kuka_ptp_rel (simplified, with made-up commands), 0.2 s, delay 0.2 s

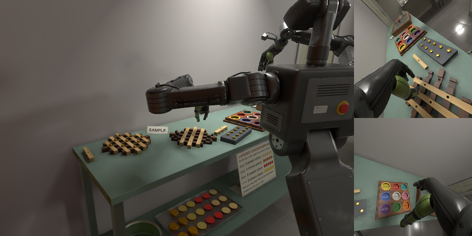R joints 117 36 -84 109 -98 93 -108, 464 -103 328, 1 0 -100, 100 0 1, 96, tips 15 -12 123, 21 106 124, 4 106 125, -13 107 122, -28 104 102. L joints 61 74 -61 112 102 -61 -32, 415 266 99, -2 0 -100, -45 90 1, 17, tips 15 -25 124, 15 -69 125, 6 -44 74, -10 -40 66, -21 -39 60. Torso joints 415. Base. Camera -663 638 484, 92 -21 -32, -22 -98 0

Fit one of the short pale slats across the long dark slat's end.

L: PTP_REL {A1 0.72, A2 -4.36, A3 0.17, A4 -3.10, A5 1.48, A6 -3.96, A7 -6.64}
L: GRIP(16.5)
